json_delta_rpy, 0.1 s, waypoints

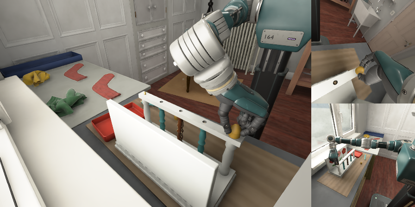R 619 63 210, -1 2 -100, -62 78 2, 19, tips 15 30 124, 24 66 125, 6 62 125, -10 43 56, -22 42 51. Base. Camera 952 134 484, -59 -59 -55, -68 73 -5

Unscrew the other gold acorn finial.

{"arm": {"position": {"x": -0.4, "y": -1.9, "z": 0.4}, "rotation": {"roll": -0.6, "pitch": -0.2, "yaw": 0.5}, "grip": 0.21, "thumb": {"thumb_x": 0.2, "thumb_y": 0.1, "thumb_z": -0.1}, "index": {"index_x": -0.2, "index_y": 1.5, "index_z": 0.2}, "middle": {"middle_x": 0.0, "middle_y": 1.5, "middle_z": 0.1}, "ring": {"ring_x": -0.1, "ring_y": -1.0, "ring_z": 0.1}, "little": {"little_x": 0.6, "little_y": 0.1, "little_z": 0.7}}, "base": {"forward": -0.1, "left": -0.6, "turn_left": 0.0}}
